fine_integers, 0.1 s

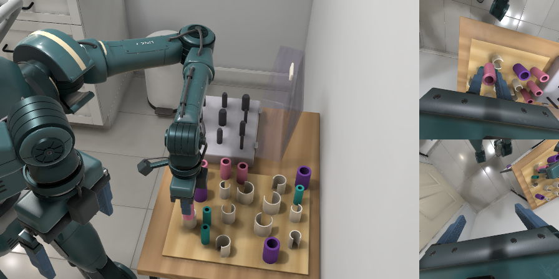R 404 -103 443, 0 0 -100, 0 100 0, 110. L 367 218 126, 0 1 -100, -38 92 0, 27. Base. Camera 765 -342 1040, -36 59 -72, 86 52 0
40406,-10341,44254,27,31414,13,11000,36652,21844,12641,-6088,30777,76,2656,0,0,0

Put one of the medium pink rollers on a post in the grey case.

40398,-10340,44245,36,31408,3,11000,35025,26053,14663,-6109,30816,142,1671,-25,5,3
